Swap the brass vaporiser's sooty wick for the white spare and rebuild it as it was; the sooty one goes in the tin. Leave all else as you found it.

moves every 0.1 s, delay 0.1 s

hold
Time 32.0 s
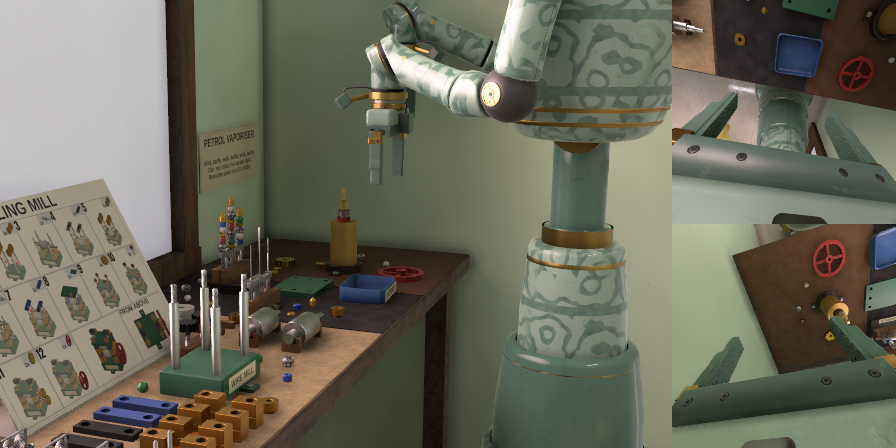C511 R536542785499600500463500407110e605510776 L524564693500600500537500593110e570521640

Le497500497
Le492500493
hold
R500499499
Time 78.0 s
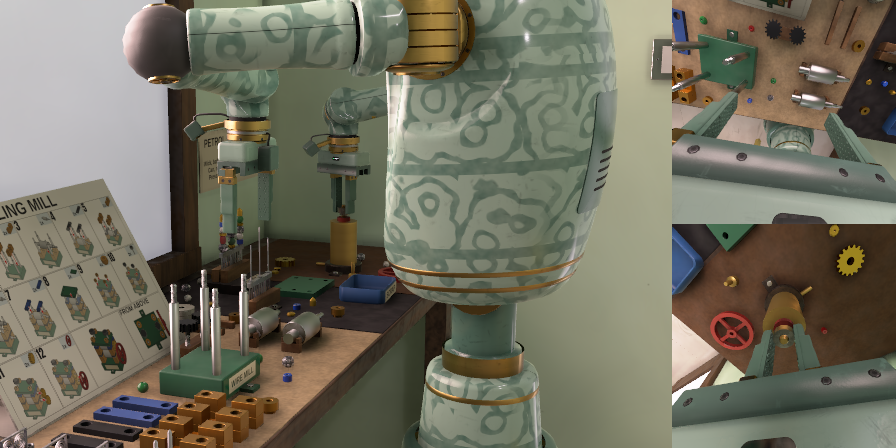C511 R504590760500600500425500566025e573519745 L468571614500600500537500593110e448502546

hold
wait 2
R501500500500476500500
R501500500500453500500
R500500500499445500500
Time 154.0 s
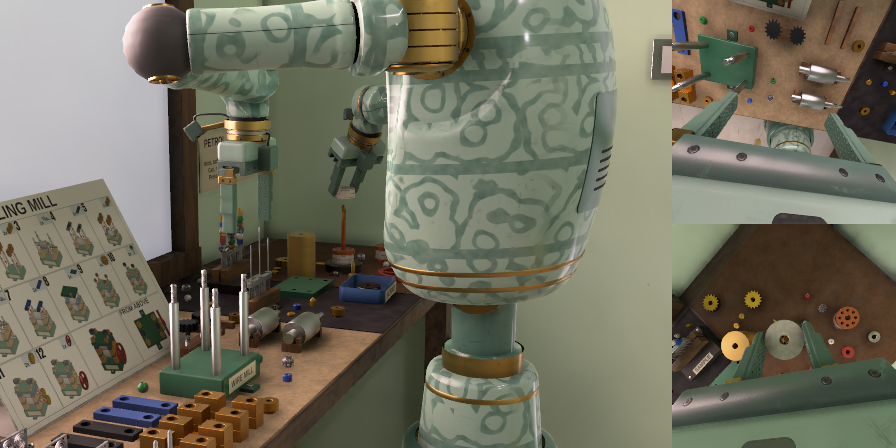C511 R503580761471587540581500559045e590513744 L468571614500600500537500593110e448502546

hold
hold
hold
R500503500
R500506500
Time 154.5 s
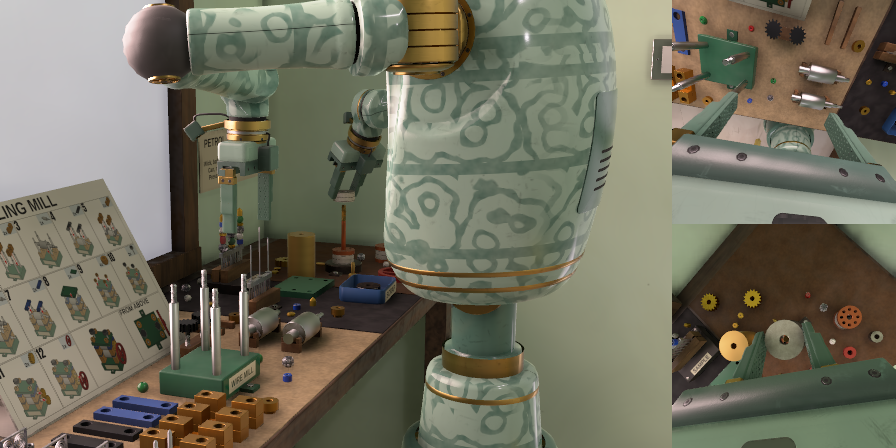C511 R503581761470587540581500559045e589514744 L468571614500600500537500593110e448502546

R500508499
R501509500
R501516500
R500524499
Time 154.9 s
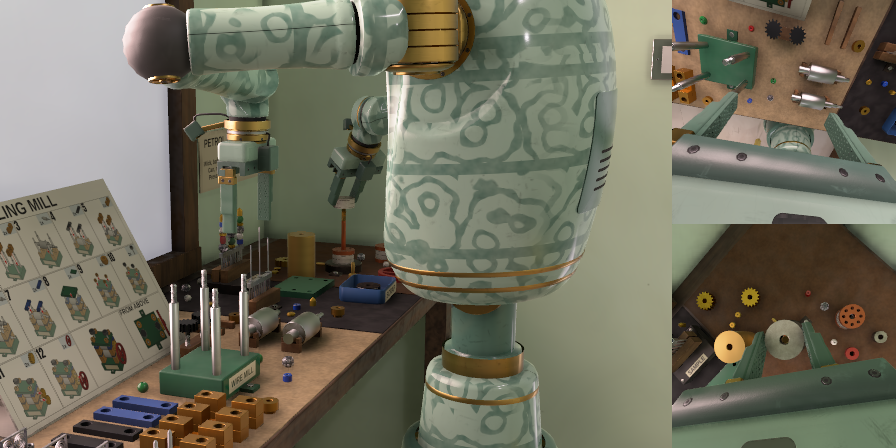C511 R503586761470587540581500559045e589517743 L468571614500600500537500593110e448502546

R500531500
R501535500
R501535499
R501530499
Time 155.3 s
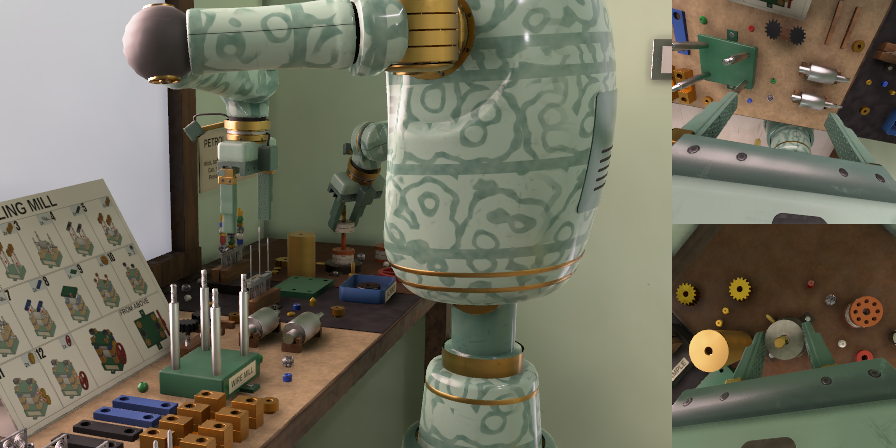C511 R503600761471587540581500559045e588525741 L468571614500600500537500593110e448502546

R501521499
R500512499500500500521e499511495
R500504500
hold
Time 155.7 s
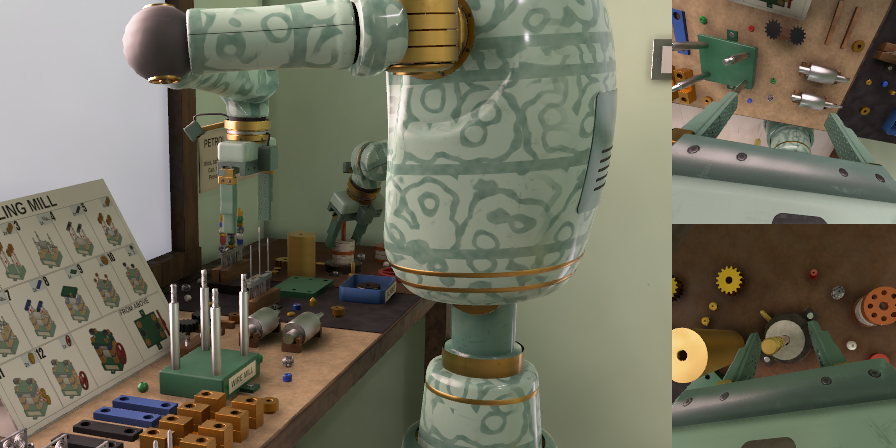C511 R503608761470587540581500559066e586532738 L468571614500600500537500593110e448502546

hold
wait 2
R500491500
R500481500
R500468500
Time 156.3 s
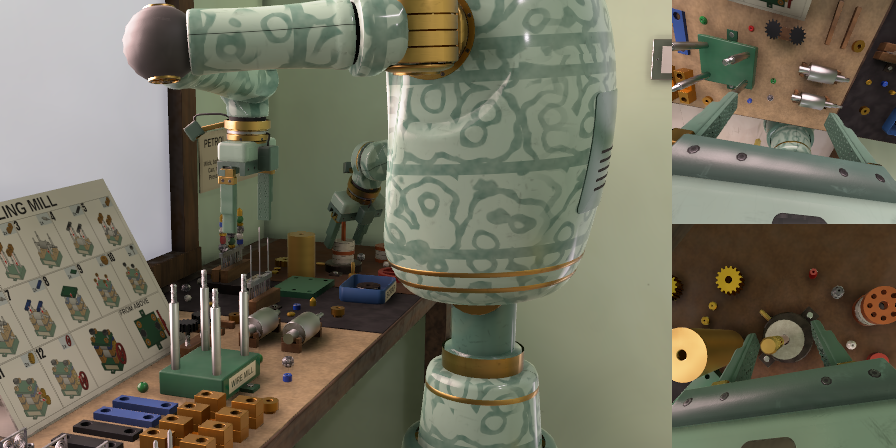C511 R503607761470587540581500559066e587531738 L468571614500600500537500593110e448502546

R500457500
R500453500
R500455500500500500503
R502465502
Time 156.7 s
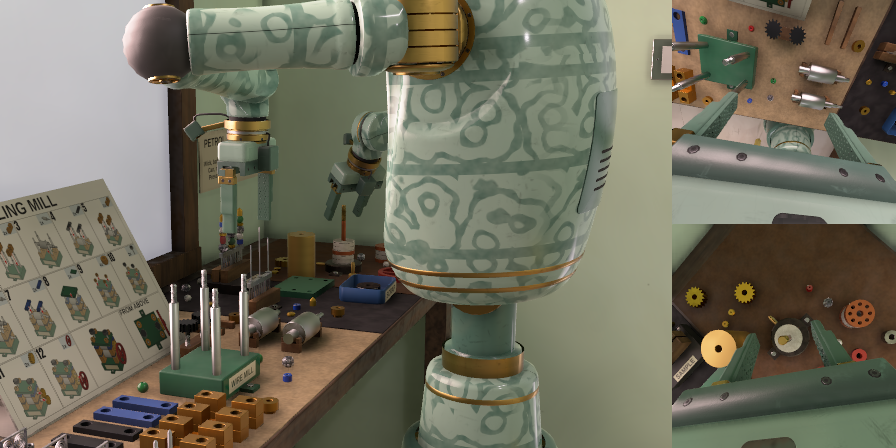C511 R503590761470587540581500559066e589520742 L468571614500600500537500593110e448502546

R507477507
R515491515
R523504522
R530513528
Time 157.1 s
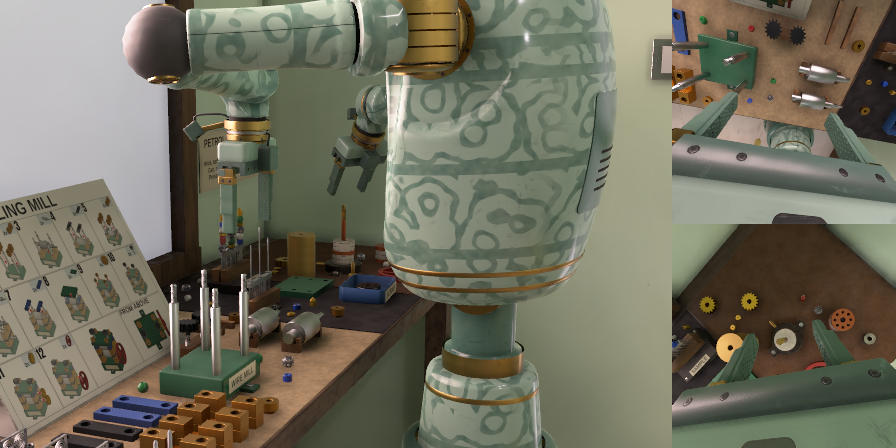C511 R507580764470587540581500559069e591508745 L468571614500600500537500593110e448502546

R534518532
R534525532
R530532528
R522539520
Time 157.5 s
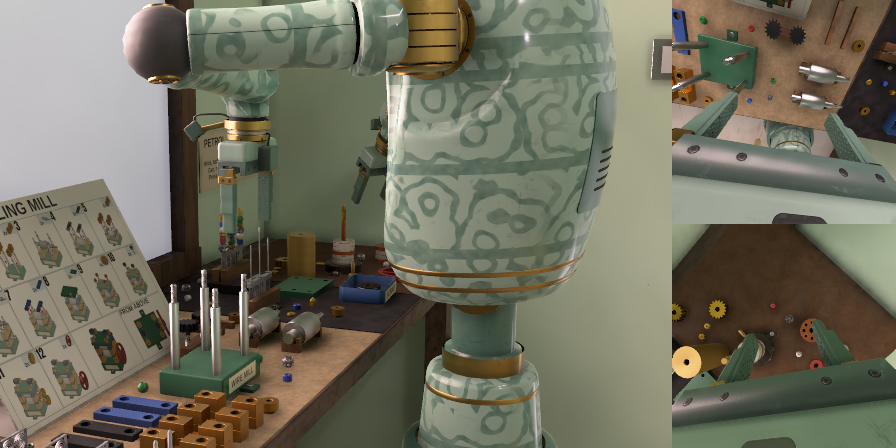C511 R520588778470587540581500559069e594497745 L468571614500600500537500593110e448502546

R514542512
R507534505
R503523501
R500511499
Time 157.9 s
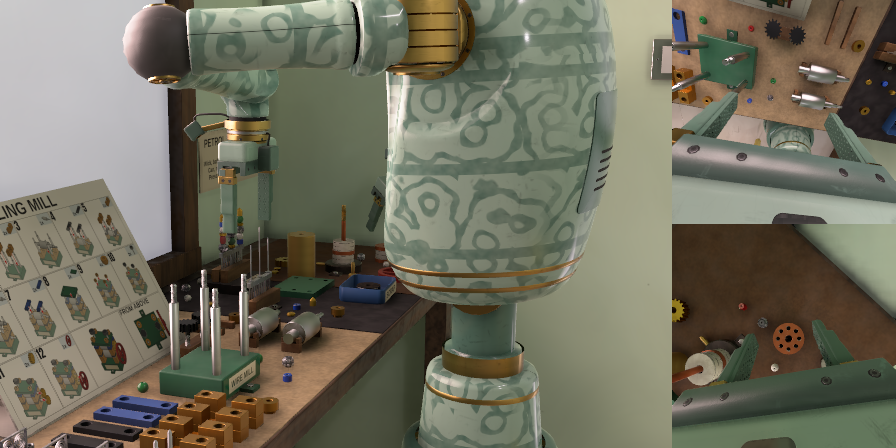C511 R527604784470587540581500559069e594508744 L468571614500600500537500593110e448502546

hold
R500500500
hold
hold
R500505499
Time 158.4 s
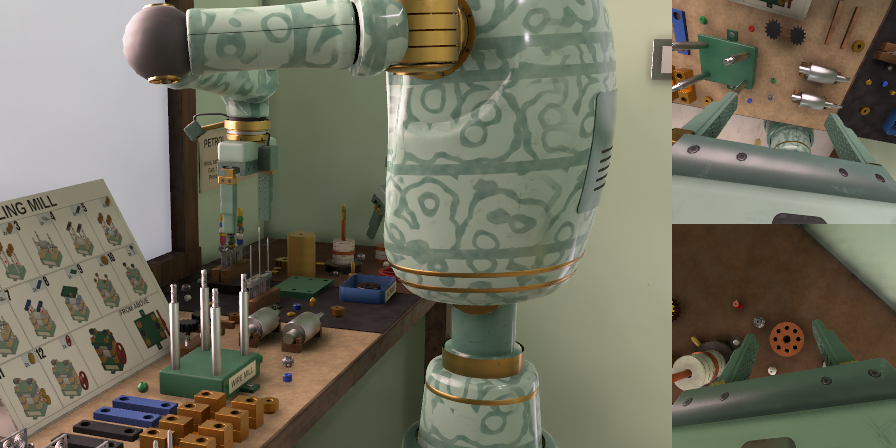C511 R527607784470587540581500559069e594511743 L468571614500600500537500593110e448502546

R500511499
R500513500
R501512500
R500507499
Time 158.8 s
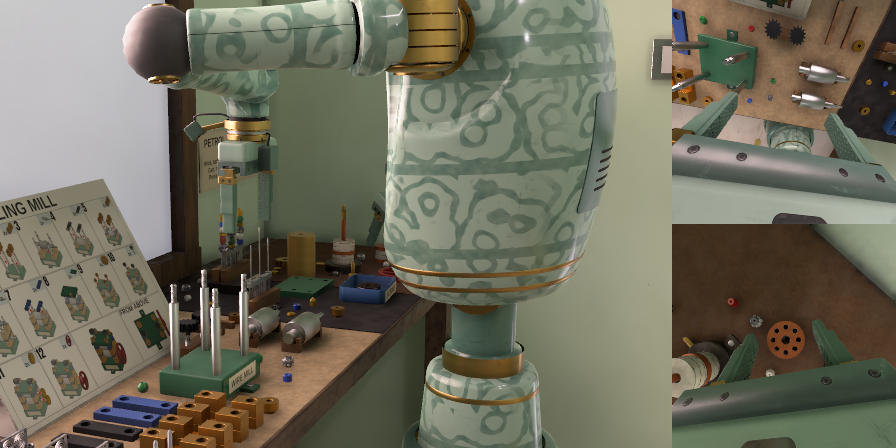C511 R527612784470587540581500559069e594515743 L468571614500600500537500593110e448502546

R500502500
hold
R500499500500500500472
hold
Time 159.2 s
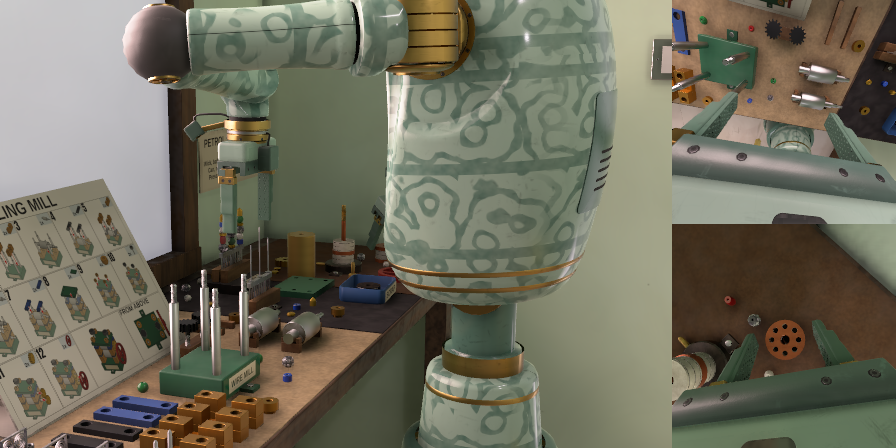C511 R527613784470587540581500559066e593517742 L468571614500600500537500593110e448502546

hold
hold
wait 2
R500492499500500500504
R500482499
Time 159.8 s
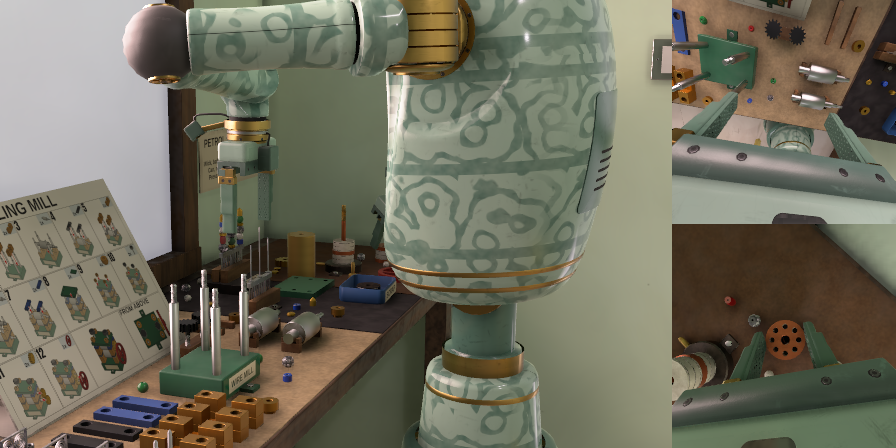C511 R527613784470587540581500559048e593517742 L468571614500600500537500593110e448502546

R498469498
R494459494
R487456487
R480458480
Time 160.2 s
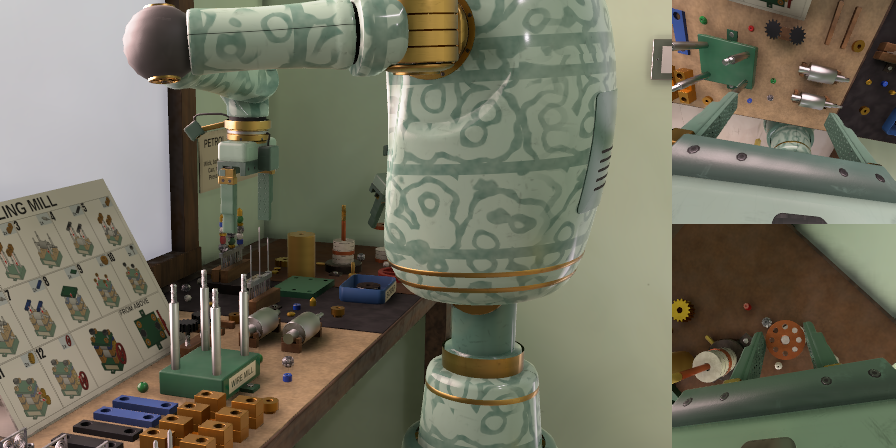C511 R525599782471587540581500559048e594506744 L468571614500600500537500593110e448502546

R473464474
R469470470
R467475469
R469479471
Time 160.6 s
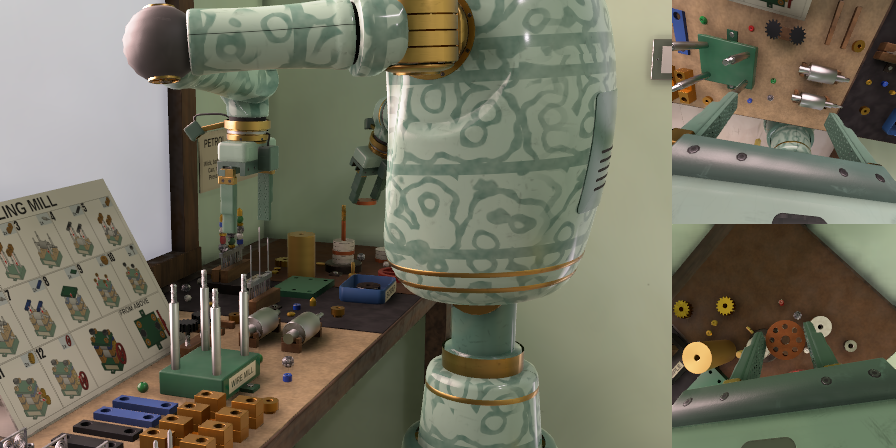C511 R513584770471587540581500559048e593501745 L468571614500600500537500593110e448502546

R476487477
R483495484
R491504491
R496509495
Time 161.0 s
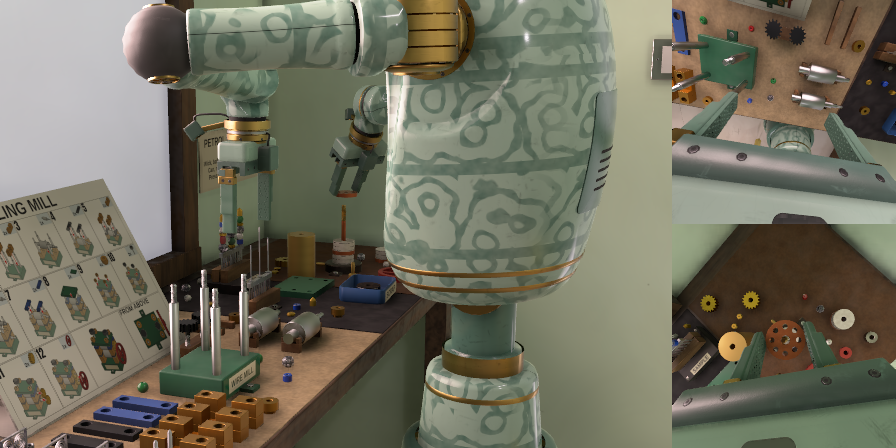C511 R504580762471587540581500559048e590512744 L468571614500600500537500593110e448502546

R499507498
hold
hold
hold
R501503500
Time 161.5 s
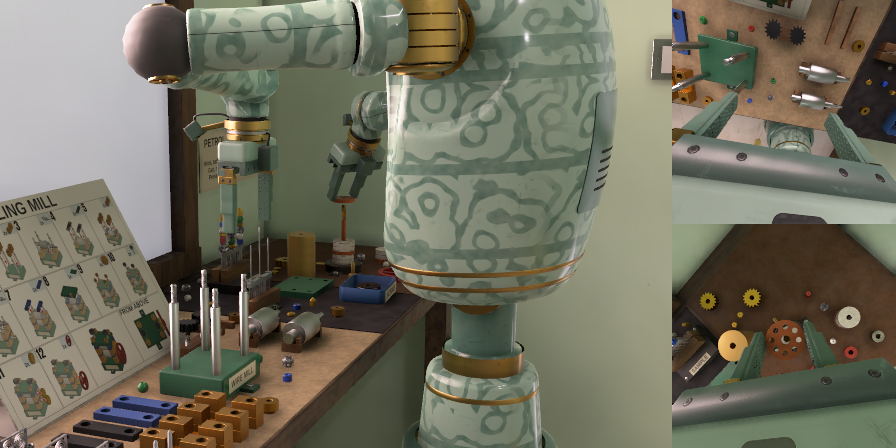C511 R503582761471587540581500559048e589516744 L468571614500600500537500593110e448502546

R500506501
R500508501
R500511500
R501520499
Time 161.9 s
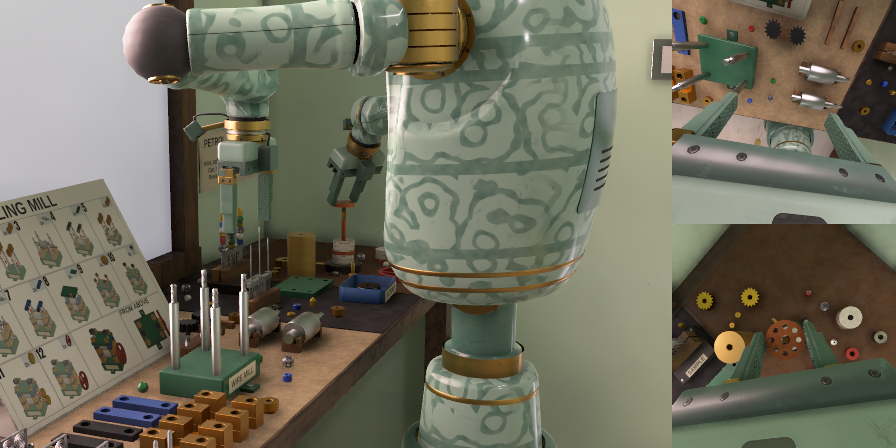C511 R503585761471587540581500559048e589517743 L468571614500600500537500593110e448502546

R501529499
R501534499
R500533500
R500523500
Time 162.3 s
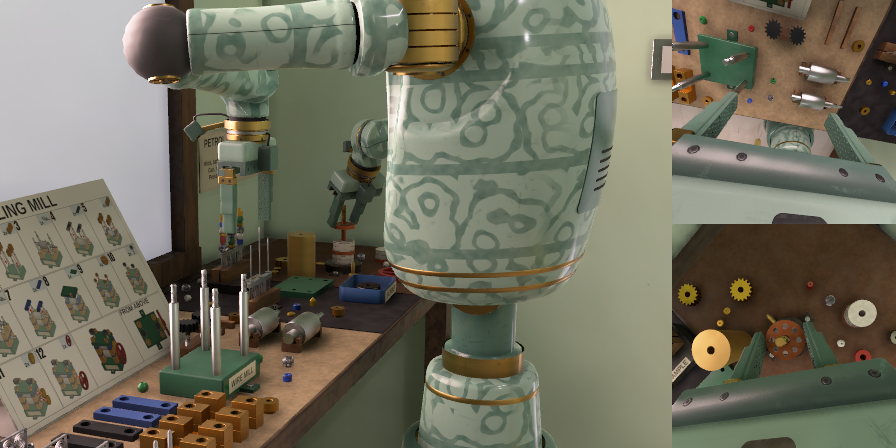C511 R503598761471587540581500559048e588525741 L468571614500600500537500593110e448502546

R501513499501499500520
hold
R500501499500500500500
hold
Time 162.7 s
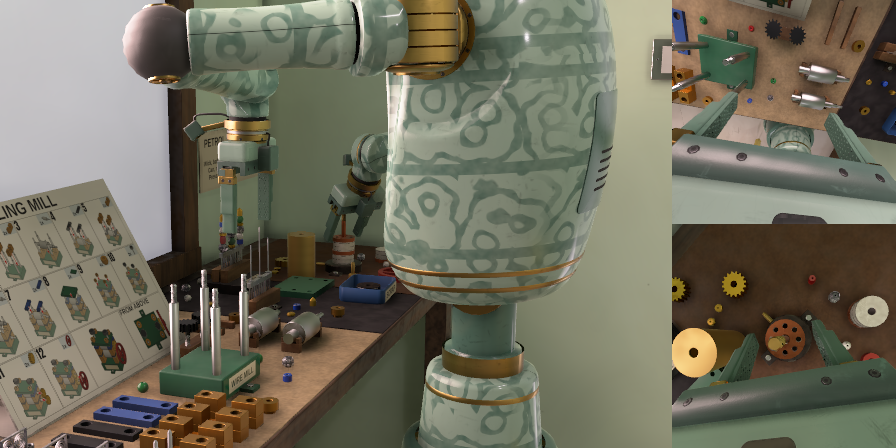C511 R503604761470586541580499560068e587529739 L468571614500600500537500593110e448502546

hold
R501499500
hold
hold
hold
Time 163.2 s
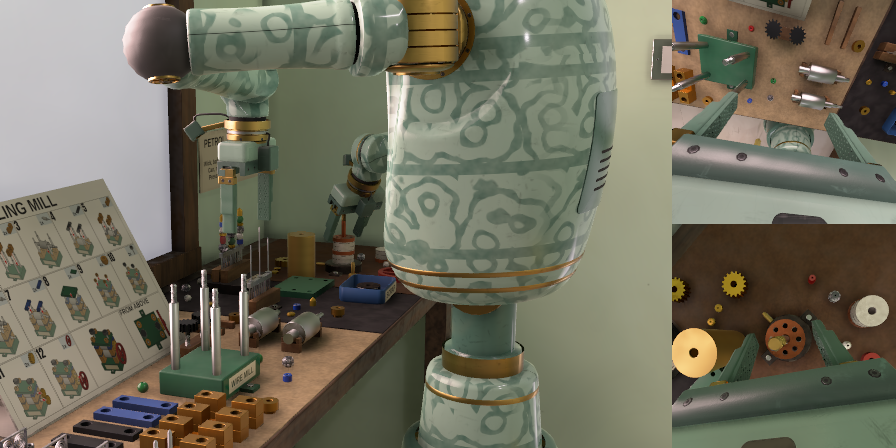C511 R503604761470587540580500560068e587529739 L468571614500600500537500593110e448502546

R500492500
R500482500
R500468500
R500458500500500501497
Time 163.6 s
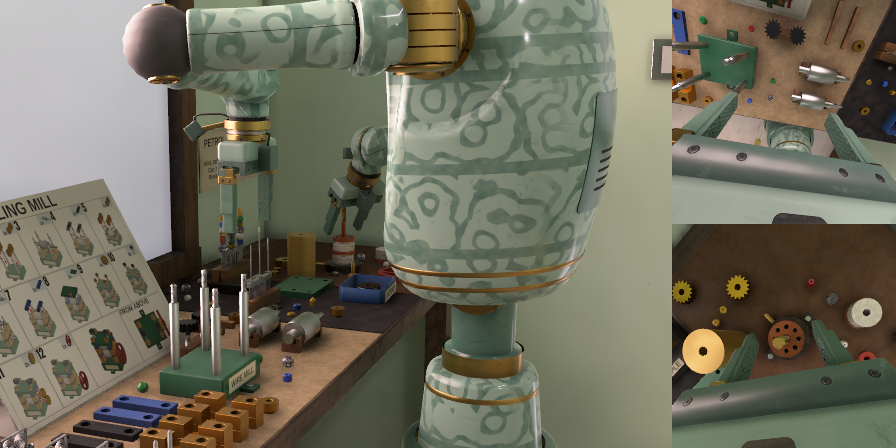C511 R503598761470587540580500560068e588527740 L468571614500600500537500593110e448502546

R500457500
R501461501
R506473506
R513486512
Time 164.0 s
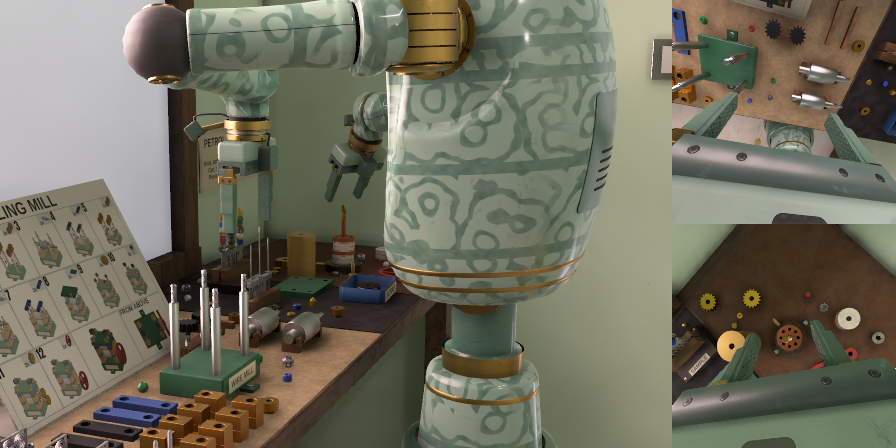C511 R504581762470586541580500560065e590515744 L468571614500600500537500593110e448502546

R522498521
R530507528
R534513532
R535518532
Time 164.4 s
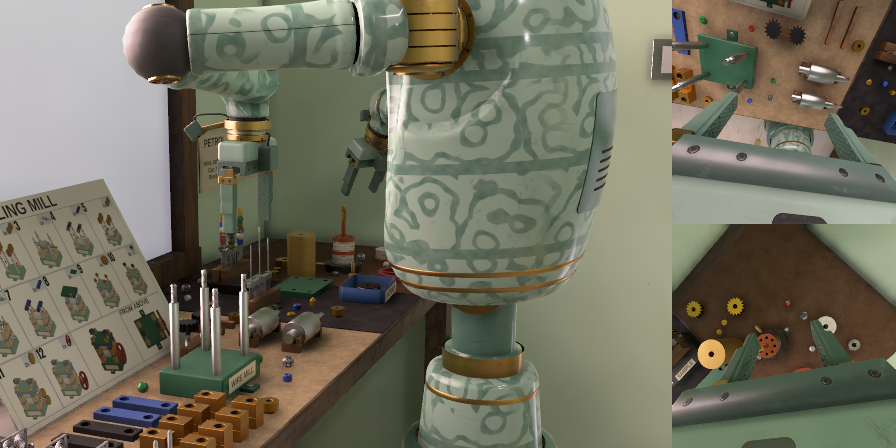C511 R514582772470586540580500560065e593500745 L468571614500600500537500593110e448502546

R531528528
R525538522
R515545513
R507546506
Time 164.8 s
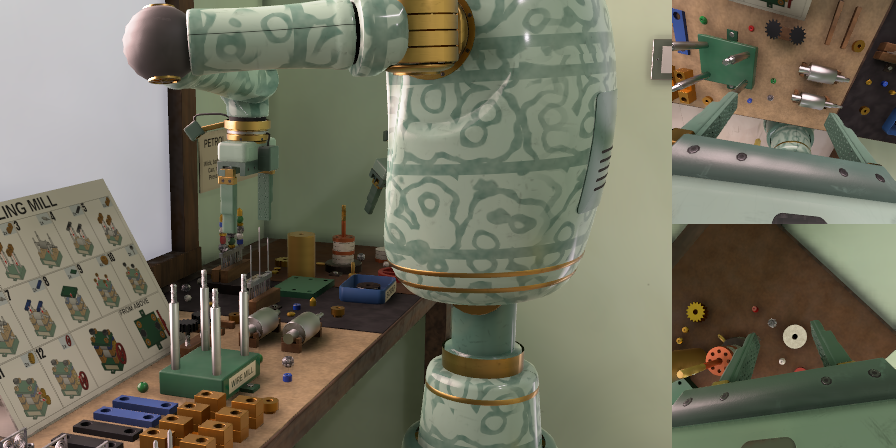C511 R526595783470586540580500560065e594497745 L468571614500600500537500593110e448502546

R502537501
R500524499
R500511498
hold
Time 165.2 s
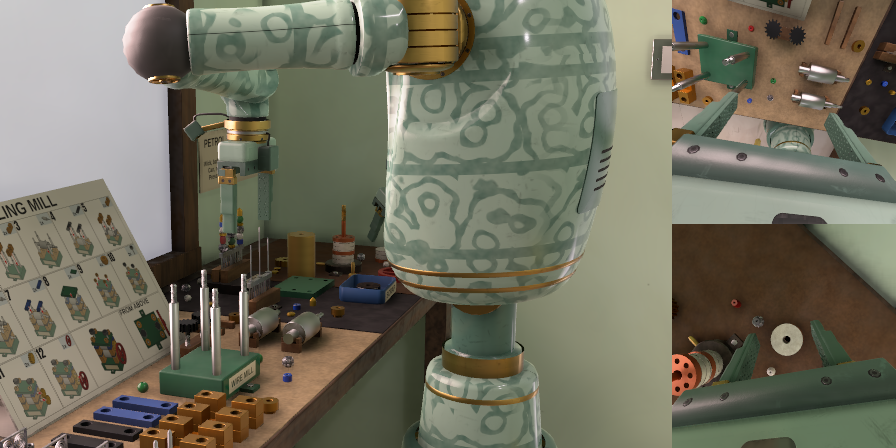C511 R527609784470586540580500560065e594512743 L468571614500600500537500593110e448502546

hold
hold
R500508500
R500516500499501499500
R500518500
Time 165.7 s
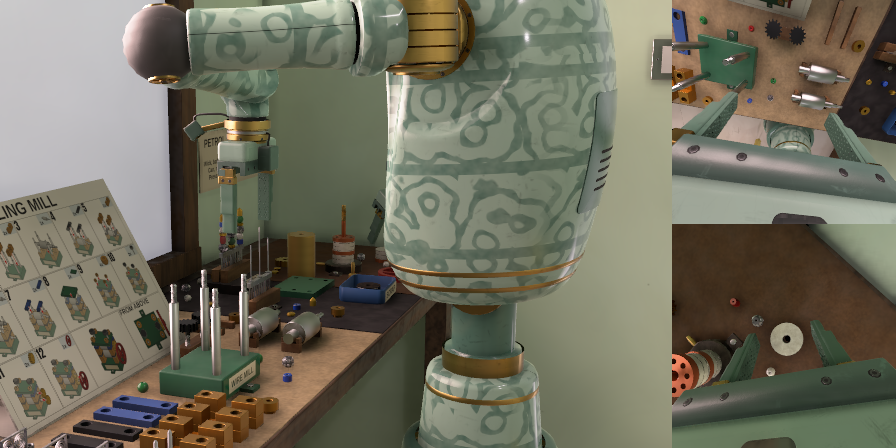C511 R527611784470586540580500560065e594514743 L468571614500600500537500593110e448502546

R500516500500500500500
R500510499
hold
hold
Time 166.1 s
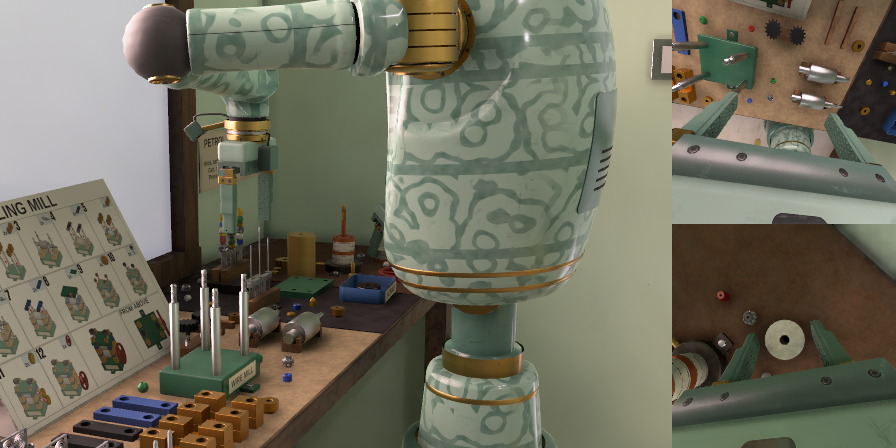C511 R527618784470587540581500559065e593521741 L468571614500600500537500593110e448502546

R501499500500500500475
hold
hold
hold
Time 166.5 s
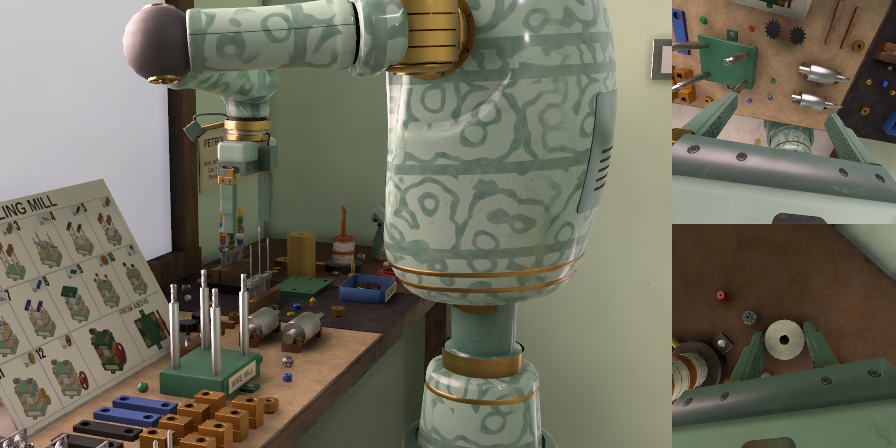C511 R527618784470587540581500559045e593521741 L468571614500600500537500593110e448502546

hold
hold
R500491500
R499481500
R497467497
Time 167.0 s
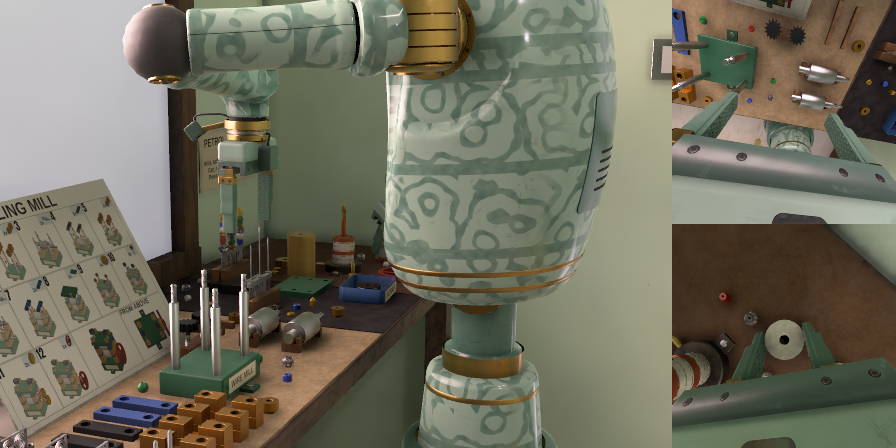C511 R527615784470587540581500559045e593519742 L468571614500600500537500593110e448502546

R494455494
R487451488
R480453481
R474460475
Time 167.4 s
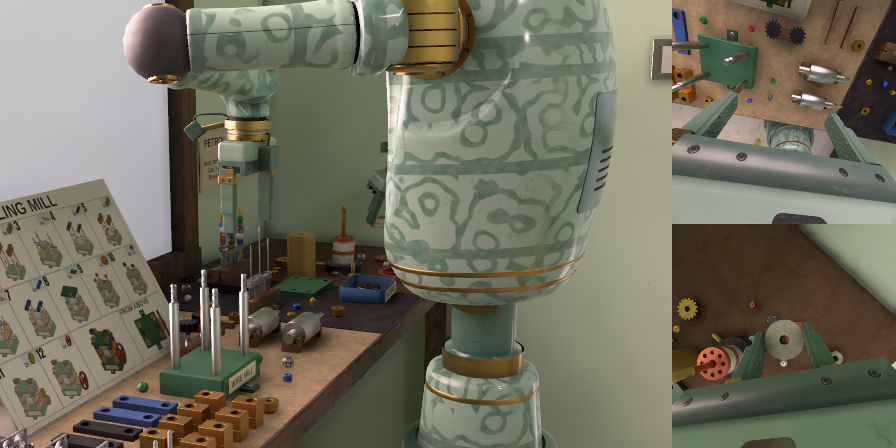C511 R523597780471587540581500559045e594505744 L468571614500600500537500593110e448502546

R469466471
R467470470
R468474471
R475482476
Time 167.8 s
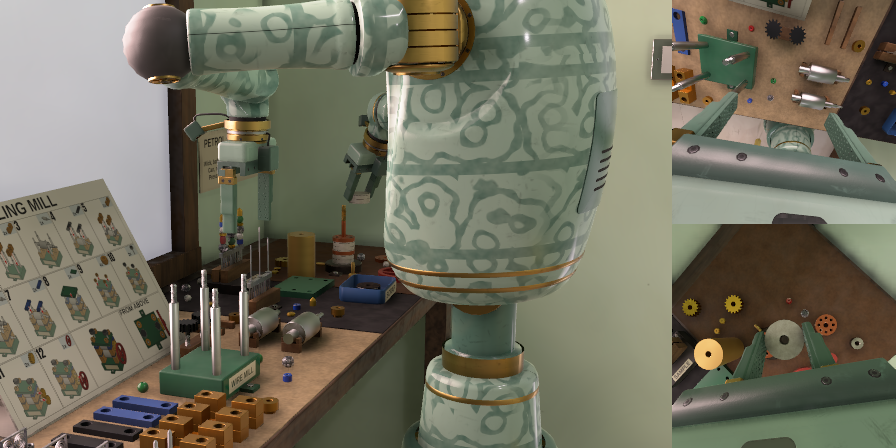C511 R510582768471587540581500559045e593503745 L468571614500600500537500593110e448502546

R482492483
R490502490
R496509495
R499508498
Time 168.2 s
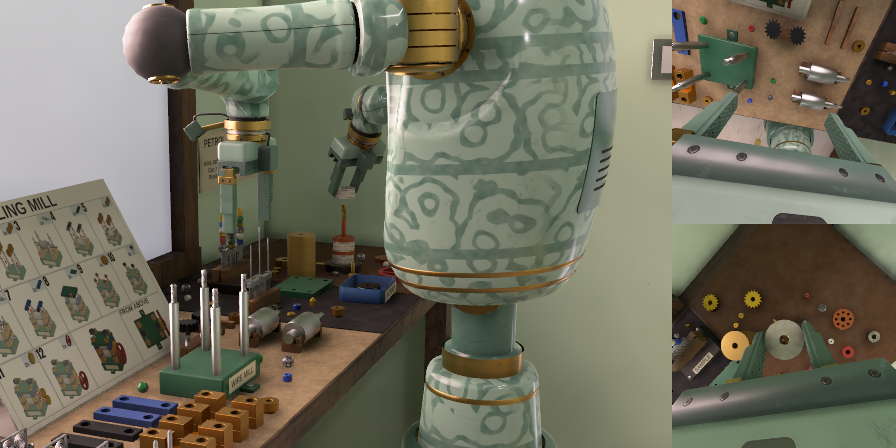C511 R503580761471587540581500559045e590513744 L468571614500600500537500593110e448502546

hold
hold
hold
R501502501
R501506501
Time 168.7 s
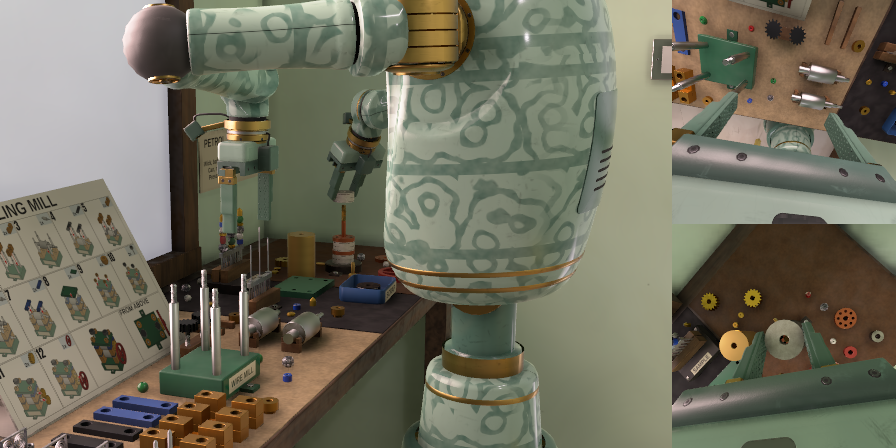C511 R503582761470587540581500559045e589515744 L468571614500600500537500593110e448502546

R501508500
R501510500
R500517500
R500526499
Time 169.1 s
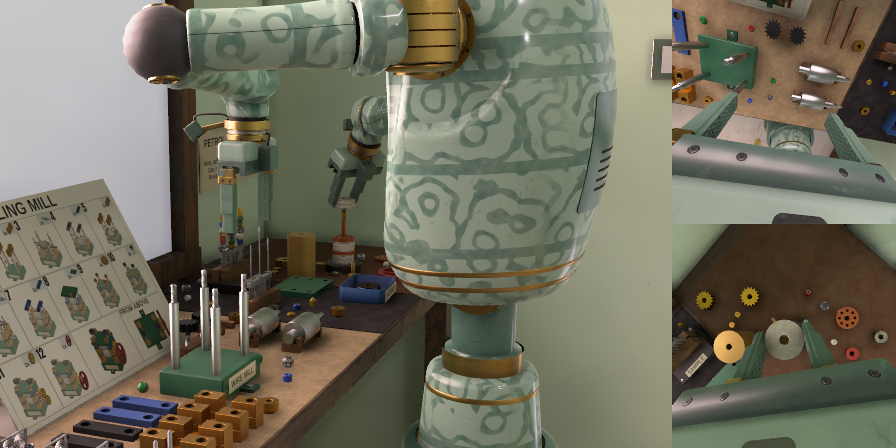C511 R503586761470587540581500559045e589516744 L468571614500600500537500593110e448502546

R500531500
R501530500501500501500e498523492
R501521499
R501512499500500500520
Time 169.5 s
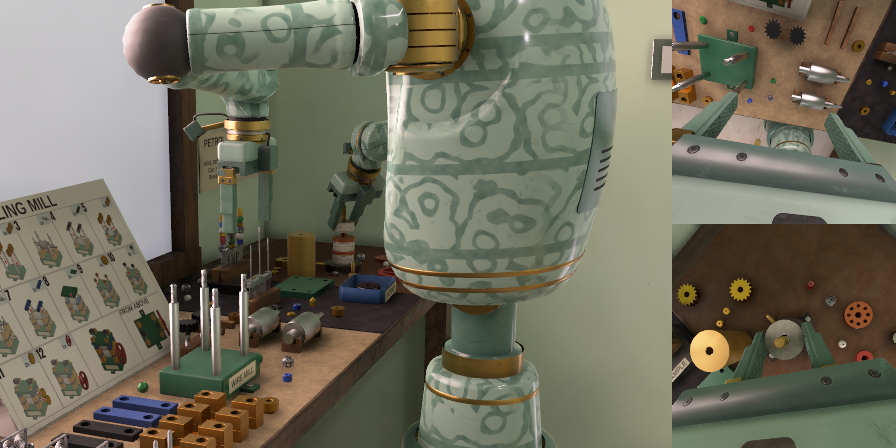C511 R503599761470586540581500559045e588525741 L468571614500600500537500593110e448502546

R500505499
hold
hold
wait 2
R500492500
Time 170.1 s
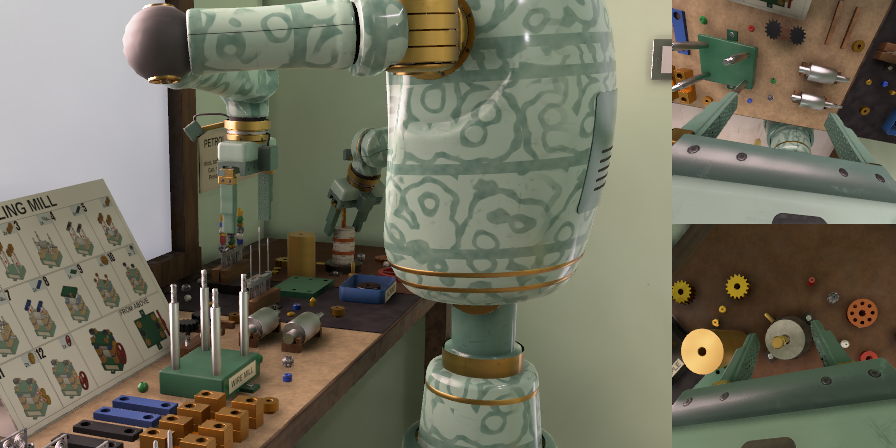C511 R503601761470587540581500559065e588528740 L468571614500600500537500593110e448502546

R500481500
R500468500
R500459501500500500504
R501460501
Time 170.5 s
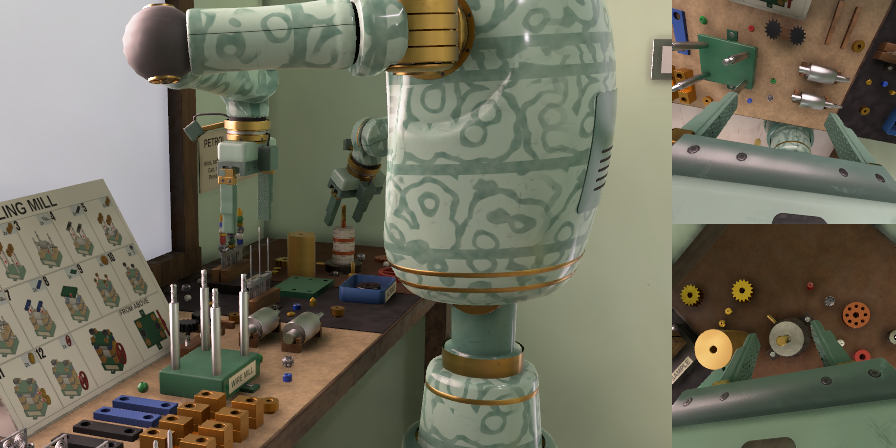C511 R503593761470587540581500559065e588523742 L468571614500600500537500593110e448502546

R503468503
R509482509
R516495515
R526505524
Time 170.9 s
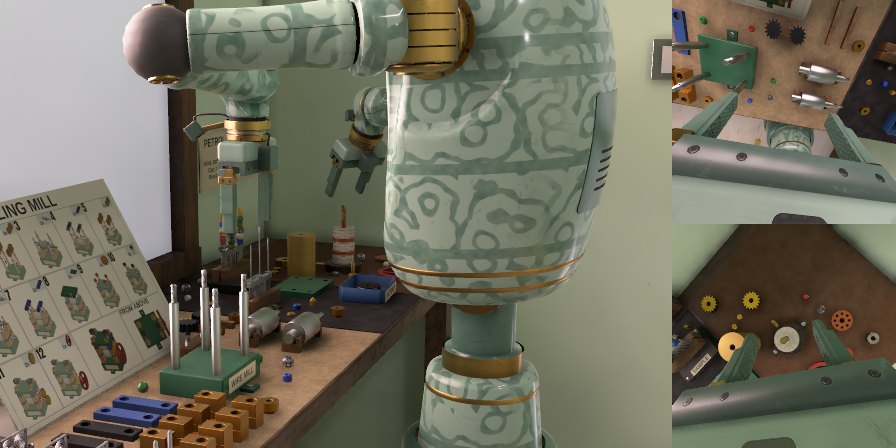C511 R505580763470586540581500559069e591511744 L468571614500600500537500593110e448502546

R533512531
R535518533
R533525531
R527534525
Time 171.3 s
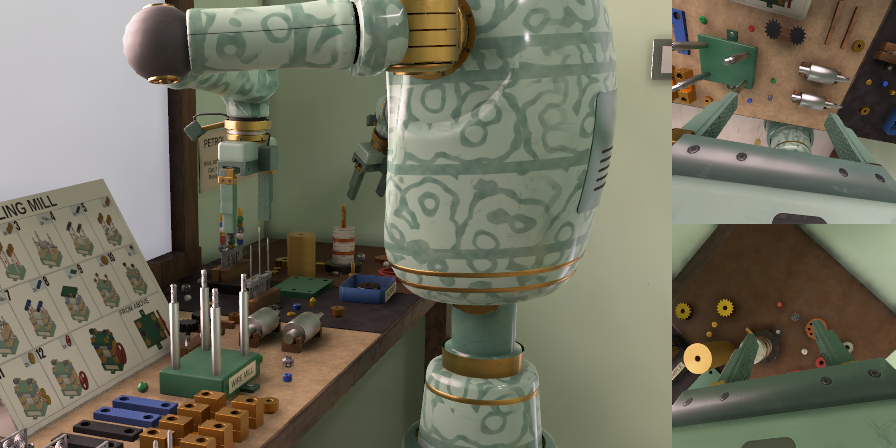C511 R518585775470587540581500559069e594497745 L468571614500600500537500593110e448502546

R521543518
R512548510
R505548504
R501537500
